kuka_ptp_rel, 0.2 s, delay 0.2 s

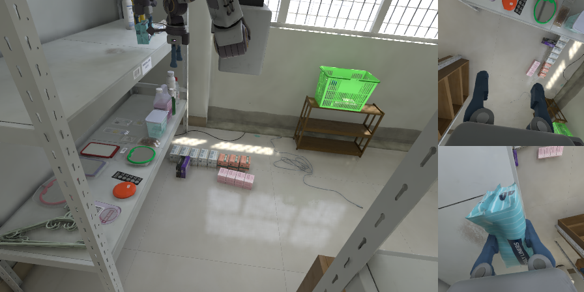R joints 139 4 45 76 65 -57 65, 435 -119 1036, -2 0 -100, -100 1 2, 32. L joints 164 24 51 142 37 -40 23, 234 130 989, 0 0 -100, 0 -100 0, 72. Torso joints 422. Base. Camera 23 1003 1252, 2 -81 -58, -99 -9 8

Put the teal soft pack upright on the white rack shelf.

R: PTP_REL {A1 -2.34, A2 -0.62, A3 -0.73, A4 -2.02, A5 -0.97, A6 0.42, A7 0.20}
R: GRIP(31.1)
L: PTP_REL {A1 0.00, A2 0.00, A3 -0.03, A4 -0.02, A5 0.02, A6 0.00, A7 -0.05}
